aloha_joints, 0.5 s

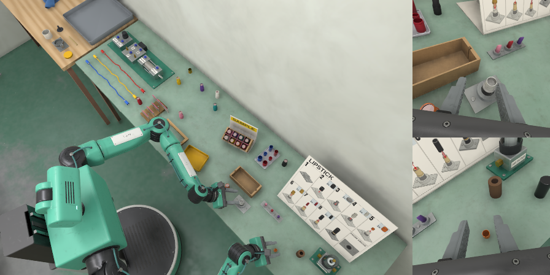R joints 33 51 -30 106 23 -70 -131, 698 -416 78, 76 -18 -62, -25 -97 -2, 38. L joints 74 9 -91 96 21 -70 -102, 654 -136 73, 76 -29 -58, -35 -94 0, 46. Torso joints 562. Base. Camera 443 -468 1490, 14 43 -89, 90 -43 -7
[1.298, 0.160, -1.591, 1.673, 0.370, -1.217, -1.784, 0.42, 0.569, 0.886, -0.516, 1.853, 0.404, -1.218, -2.290, 0.34, 0.562, 0.000, 0.000, 0.000]

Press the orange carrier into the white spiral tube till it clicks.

[1.348, 0.392, -1.537, 1.864, 0.452, -1.309, -1.779, 0.42, 0.519, 0.864, -0.543, 1.782, 0.347, -1.116, -2.270, 0.34, 0.562, 0.000, 0.000, 0.000]
